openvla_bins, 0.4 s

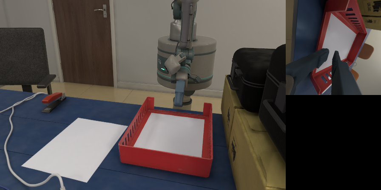R 146 34 975, -19 89 -42, -16 -45 -88, 15. Camera 479, 0 -92 -40

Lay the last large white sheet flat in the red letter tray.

123 107 106 126 129 125 115
